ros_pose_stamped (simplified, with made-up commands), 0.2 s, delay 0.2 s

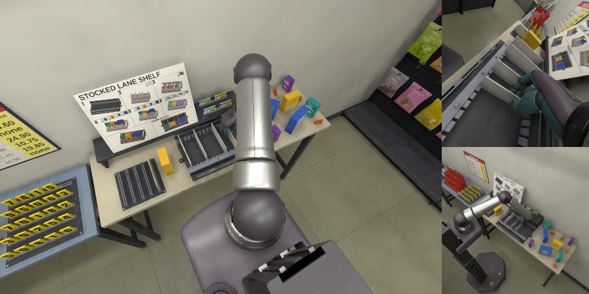R 510 -199 50, 2 1 -100, 4 100 1, 13, tips 14 33 125, 24 60 125, 6 61 125, -10 40 60, -22 41 54. Base. Camera 3 120 900, 45 -24 -86, -47 -88 0
pose: {position: {x: 0.5098, y: -0.1989, z: 0.0499}, orientation: {x: 0.022, y: 1.000, z: 0.006, w: 0.012}}
gripper: {position: 0.0128}
thumb: {thumb_x: 0.0143, thumb_y: 0.0328, thumb_z: 0.1245}
index: {index_x: 0.0238, index_y: 0.0604, index_z: 0.1252}
middle: {middle_x: 0.0061, middle_y: 0.0609, middle_z: 0.1252}
ring: {ring_x: -0.0097, ring_y: 0.0403, ring_z: 0.0604}
little: {little_x: -0.0218, little_y: 0.0405, little_z: 0.0535}
base: {forward: 0.0000, left: 0.0000, turn_left: 0.000}

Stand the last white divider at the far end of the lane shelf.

pose: {position: {x: 0.5098, y: -0.1972, z: 0.0659}, orientation: {x: 0.022, y: 1.000, z: 0.006, w: 0.012}}
gripper: {position: 0.0130}
thumb: {thumb_x: 0.0144, thumb_y: 0.0322, thumb_z: 0.1245}
index: {index_x: 0.0238, index_y: 0.0602, index_z: 0.1252}
middle: {middle_x: 0.0060, middle_y: 0.0608, middle_z: 0.1253}
ring: {ring_x: -0.0097, ring_y: 0.0403, ring_z: 0.0640}
little: {little_x: -0.0216, little_y: 0.0400, little_z: 0.0570}
